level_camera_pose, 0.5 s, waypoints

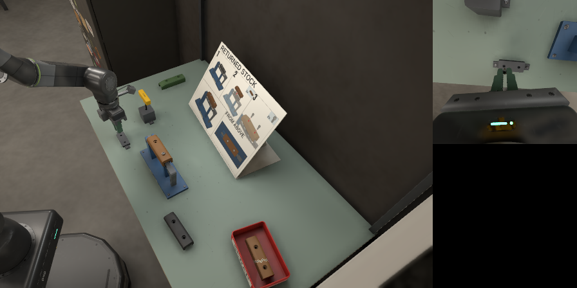R -349 813 722, 0 100 0, 68 0 -73, 8. Base. Camera 865, 2 78 63, 100 -2 0
R413703430500600500568500427008 B500500500

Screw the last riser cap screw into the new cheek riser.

R420683416500600500597500523000
